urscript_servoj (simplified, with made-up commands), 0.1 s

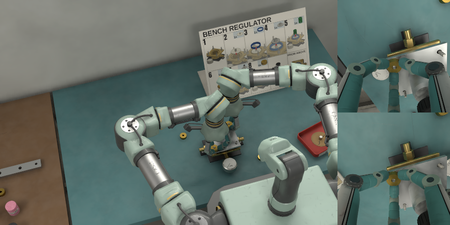R joints 95 17 -98 88 -116 100 88, 521 -42 83, 0 0 -100, -67 74 0, 19, tips 0 -18 145, 16 7 145, -15 9 145. L joints 93 20 -94 108 -121 104 67, 439 40 83, 0 0 -100, 98 21 0, 19, tips 0 18 145, 14 -9 145, -15 -8 145. Torso joints 298. Base. Camera -473 340 1523, 61 -10 -79, -25 -96 -7
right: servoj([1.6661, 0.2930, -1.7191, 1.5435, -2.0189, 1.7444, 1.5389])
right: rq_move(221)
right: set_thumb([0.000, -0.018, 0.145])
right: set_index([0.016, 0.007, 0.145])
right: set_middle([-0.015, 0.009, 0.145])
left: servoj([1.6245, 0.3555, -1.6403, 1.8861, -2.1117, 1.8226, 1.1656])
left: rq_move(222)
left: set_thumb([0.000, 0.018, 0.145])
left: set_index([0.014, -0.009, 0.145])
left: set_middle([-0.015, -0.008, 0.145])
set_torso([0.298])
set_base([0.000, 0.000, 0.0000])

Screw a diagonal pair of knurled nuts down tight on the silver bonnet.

right: servoj([1.6370, 0.2972, -1.6718, 1.5418, -2.0720, 1.7975, 1.9777])
right: rq_move(247)
right: set_thumb([0.000, -0.010, 0.142])
right: set_index([0.003, 0.002, 0.139])
right: set_middle([-0.004, 0.001, 0.139])
left: servoj([1.6702, 0.3494, -1.6977, 1.8808, -2.0510, 1.7539, 0.7287])
left: rq_move(249)
left: set_thumb([0.000, 0.009, 0.141])
left: set_index([0.002, 0.001, 0.138])
left: set_middle([0.000, -0.001, 0.137])
set_base([0.000, 0.000, 0.0001])
